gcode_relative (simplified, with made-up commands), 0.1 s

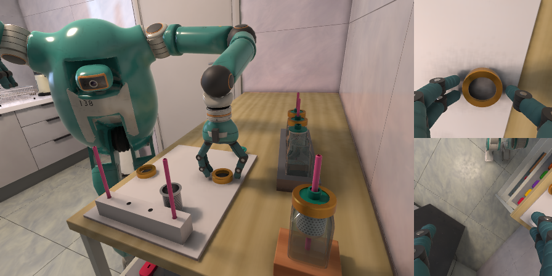R 395 -193 303, 0 0 -100, 0 100 0, 126, tips 0 -75 146, 12 74 147, -12 74 147. L 488 323 29, 0 0 -100, 58 82 0, 62, tips 0 40 146, 12 -39 146, -12 -39 147. Base. Camera 981 178 337, -90 20 -38, 25 96 -8

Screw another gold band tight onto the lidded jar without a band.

T2 G91 G1 X0.0 Y0.0 Z0.0 A0.0 B0.0 C0.0 S53.1
T2 M100 (thumb) 0.0 -1.4 0.0
T2 M100 (index) 0.0 1.4 0.0
T2 M100 (middle) 0.0 1.4 0.0
